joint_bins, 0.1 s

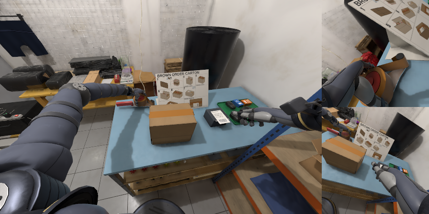R joints 82 68 -60 132 85 -81 52, 421 -200 1082, -12 14 -98, 96 26 -8, 0, tips 64 96 80, 23 80 105, 5 84 111, -14 79 106, -32 68 91. L joints 88 38 -131 47 -23 16 136, 741 385 841, 17 -4 -98, -96 23 -18, 96, tips 16 10 123, 21 -105 124, 4 -106 126, -12 -104 122, -28 -101 104. Torso joints 684. Base. Head 17 43. Camera 129 25 1400, 70 22 -68, 30 -96 0

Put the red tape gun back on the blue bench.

128 128 128 128 128 128 128 0 128 128 128 128 128 128 128 128 128 128 128 128 128 128 128 125 128 131 126 129 128 126 227 128 128 128 128 128 128 128 128 128 128 128 128 128 128 128 128 128 128 128 128 128
